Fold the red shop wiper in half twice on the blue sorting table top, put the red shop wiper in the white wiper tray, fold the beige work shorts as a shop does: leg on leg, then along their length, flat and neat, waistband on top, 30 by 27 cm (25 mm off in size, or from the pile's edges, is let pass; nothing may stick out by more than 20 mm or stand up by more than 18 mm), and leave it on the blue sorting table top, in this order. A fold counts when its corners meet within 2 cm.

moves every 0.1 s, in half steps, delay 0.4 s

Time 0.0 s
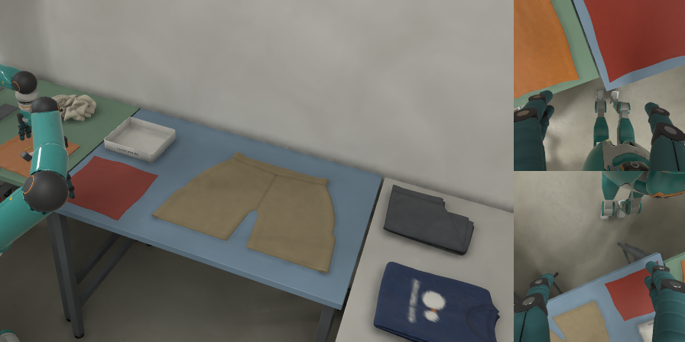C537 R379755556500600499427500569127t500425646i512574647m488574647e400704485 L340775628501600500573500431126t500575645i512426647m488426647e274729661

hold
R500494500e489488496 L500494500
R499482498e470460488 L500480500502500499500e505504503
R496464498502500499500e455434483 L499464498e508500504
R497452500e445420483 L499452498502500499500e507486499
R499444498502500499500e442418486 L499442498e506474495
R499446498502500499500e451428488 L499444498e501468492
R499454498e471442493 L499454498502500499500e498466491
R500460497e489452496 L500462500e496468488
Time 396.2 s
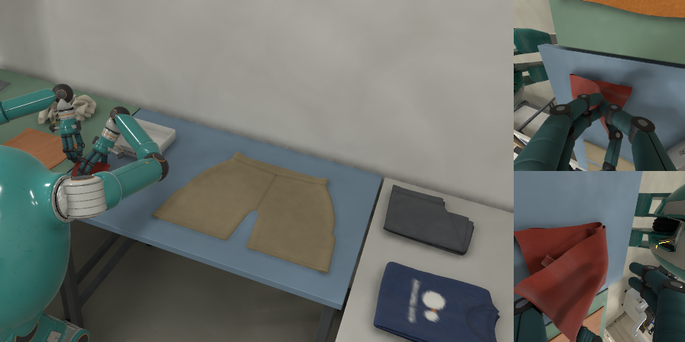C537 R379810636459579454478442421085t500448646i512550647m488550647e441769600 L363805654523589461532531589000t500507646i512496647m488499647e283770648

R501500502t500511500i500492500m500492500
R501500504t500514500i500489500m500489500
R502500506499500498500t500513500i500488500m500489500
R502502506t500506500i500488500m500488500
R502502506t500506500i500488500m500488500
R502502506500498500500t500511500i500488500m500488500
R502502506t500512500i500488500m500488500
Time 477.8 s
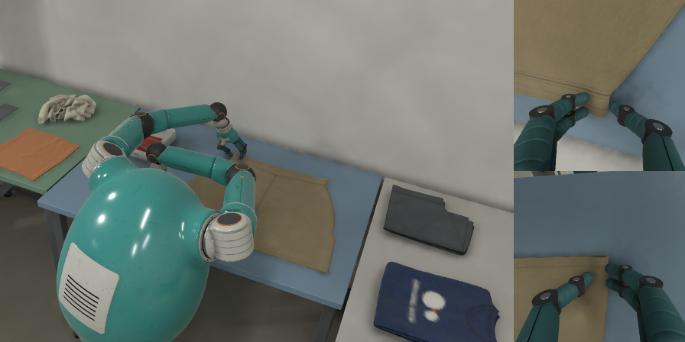C537 R445821608502600497406503533013t500485645i512514647m488515646e511759580 L507819698534592519412525540025t500521645i512480647m488478646e423762649

R504508498499500498500t500504500i500495500m500496500 Lt500497501i500505500m500504500
Ri500495500m500496500 L502504499t500497501i500505500m500504500
Rt500503501i500495500m500496500 L502504499t500497501i500505500m500504500
Rt500498500i500494500m500495500 Lt500496500i500505500m500504500
Ri500494499m500495500 Lt500495500i500506500m500504500
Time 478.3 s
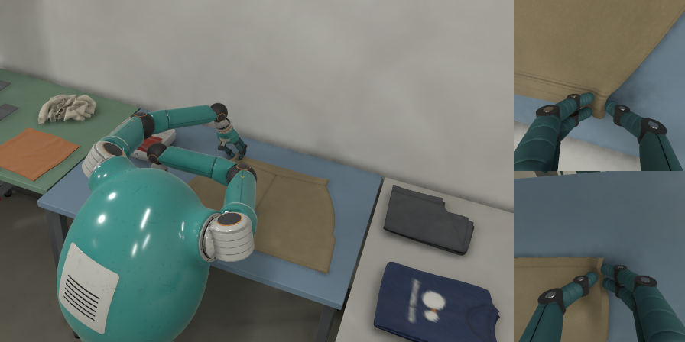C537 R446821607504600496406505534003t500490645i512509647m488510646e512759580 L508819698534592519412525540014t500515645i512486647m488483646e424763649

Ri500493499m500494500 Lt500495500i500506499m500504500
R502508499m500494500 L500504500t500496500i500506499m500504500
Rm500494499 Lt500495500i500507499m500505500
Rt500504499i500496498m500497498 L499504503t500495500i500502499m500505500
Rt500510496i500492496m500494496 Lt500494500m500505500
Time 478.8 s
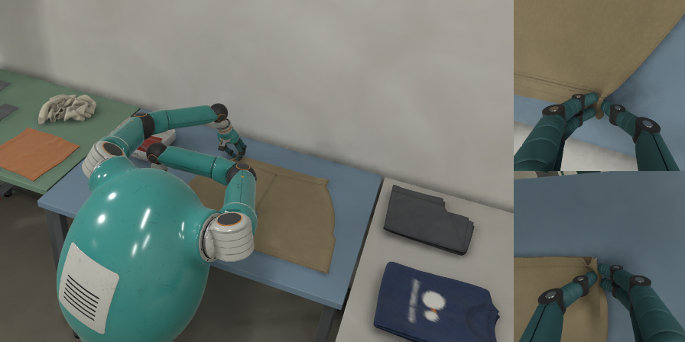C537 R446821607504600496406505533000t500488645i512504647m488506647e511759580 L508820698535592519412525540003t500510645i512491647m488489646e424763648

Rt500515494i500488494m500490495 Lt500499499m500506500
Rt500516493i500487493m500488494 Lm500507499
Rm500489495 Li500502499m500509498
Rt500514494 Lt500491497i500506498m500506497
Ri500488494 Lt500485494i500510496m500509495
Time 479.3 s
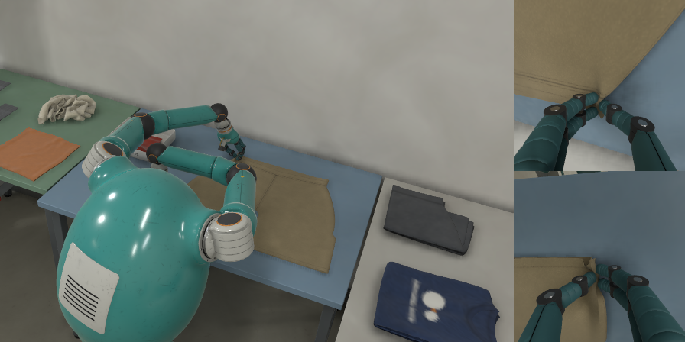C537 R446821607504600496406505534000t500488645i512503647m488504646e512759580 L508819698535592519412525540000t500507647i512490647m488491648e424763648

Lt500480491i500513494m500512493
R501504502 L498502501503500501500
R503498501497500499500 L500500500
R504492498 L501496502503498501500
R504482498496500502500 L503490501504498500500
R504472500496500502500 L502484499504500500500t500485493i500511496m500512495
R506470499497500499500 L502482499504500500500t500490495i500507497m500508496
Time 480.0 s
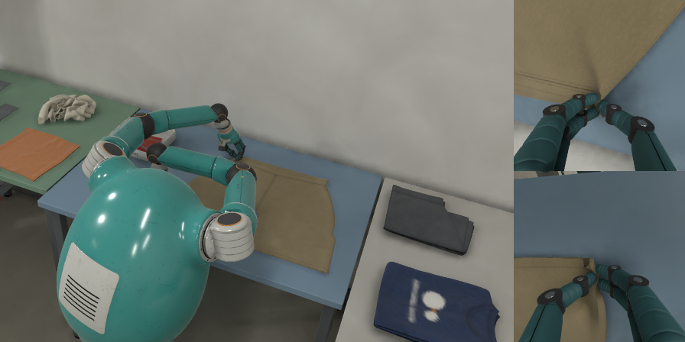C537 R446821607505600496406506534000t500489645i512502647m488503646e511759580 L508819697534592520412525540000t500506646i512491647m488493647e423763649

R506472499497500499500 L504484498504498500500t500491496i500506498m500507497
R506474499496500500500 L504488498504500500500
R506476499 L504488498505500502500
R505478497497500499500 L504488498
R505478497 L504488498503500501500
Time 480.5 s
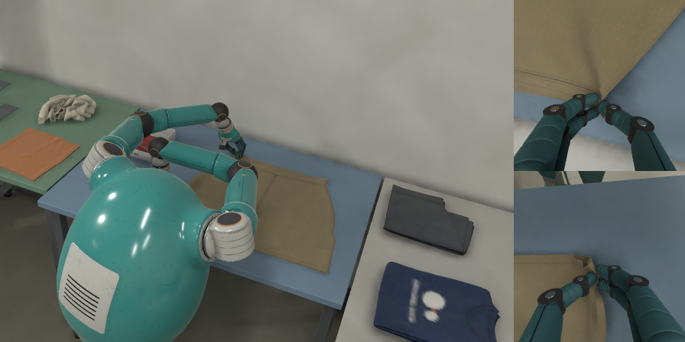C537 R448815607505600493406507533000t500489645i512502647m488503646e513756580 L509816697534591523411523540000t500506646i512491647m488493647e423761649

R506476499497500499500 L502488499503500501500
R506476499 L502490499504498500500
R505480497497500499500 L502492499
R505484497 L502494499503500501500
R504488500498500501500 L502494499
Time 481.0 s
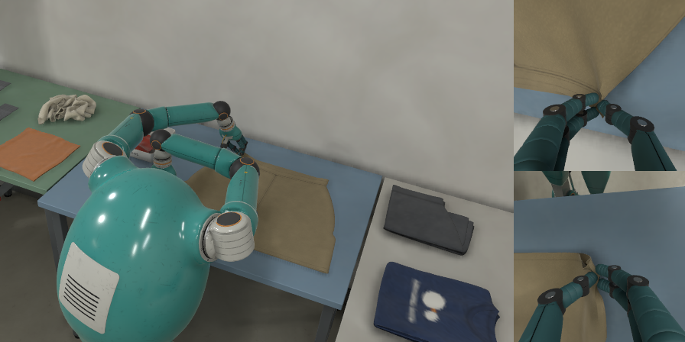C537 R449808607505599491406508533000t500489645i512502647m488503646e514753580 L510812697533591527411520541000t500506646i512491647m488493647e423759649

R502492499
L502500499
R500500500
hold
hold
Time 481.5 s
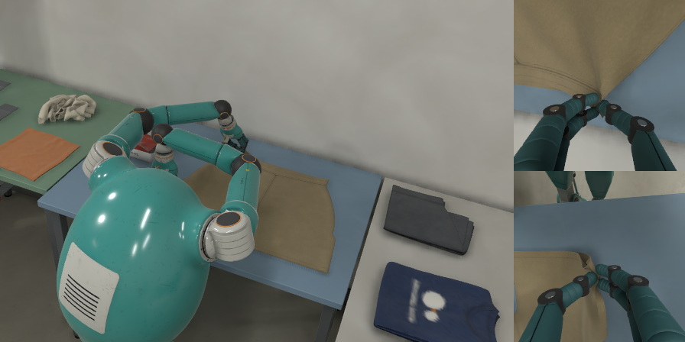C537 R451803606505599489406509533000t500489645i512502647m488503646e515751580 L510810697532590529411519541000t500506646i512491647m488493647e423758649

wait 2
R502496499 L500498500503500501500
R504490498 L502496499
R506484499498500501500e505480502 L502494499503498501500
R506482499e507470501 L504492498
R510478498498500501500e511468499 L504490498503500501500
R512474497e513472499 L505488496504500500500
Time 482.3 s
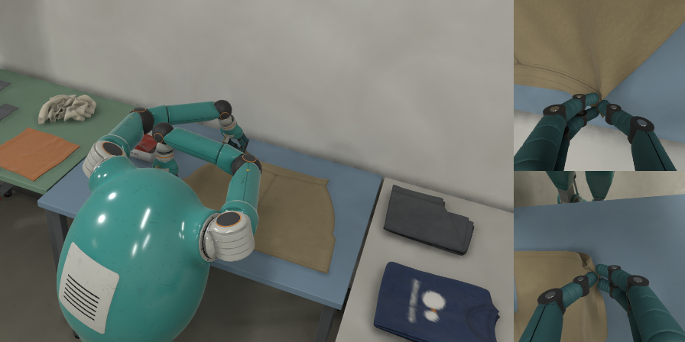C537 R451802606505599489406509533000t500489645i512502647m488503646e515750580 L510810696532590530411518541000t500506646i512491647m488493647e423758649

R514470496498500501500 L505490496505498502500
R515466495496500502500 L505486496505498502500
R518464496e516470497 L506484495507498501500
R520464495497500499500e517456494 L505486496507498501500
R519464493498500501500e517464494 L505486497505498502500
